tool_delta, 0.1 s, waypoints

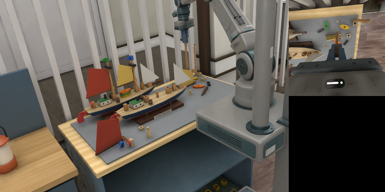R 186 418 1602, 0 100 0, 83 0 56, 8. Base. Camera 703, -6 42 91, 99 13 0

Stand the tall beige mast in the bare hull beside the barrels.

R503442480500500500492 B500500500
